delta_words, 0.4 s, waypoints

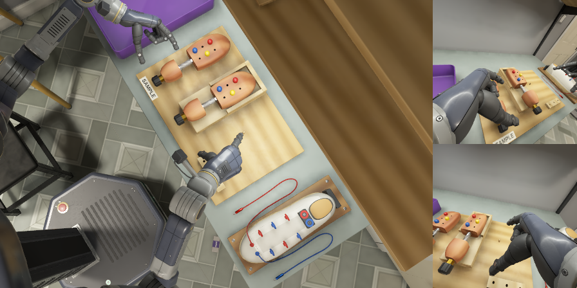R 25 1155 190, -9 86 51, 90 -15 40, 72, tips 15 -13 123, 15 106 124, 6 44 75, -10 40 66, -22 38 60. L -147 1158 452, 33 58 -75, -92 1 -40, 59, tips 15 4 125, 15 -97 125, 6 -44 74, -10 -40 66, -21 -39 60. Base. Camera 1329, 1 99 16, 100 -1 0

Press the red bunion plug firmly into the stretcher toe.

done
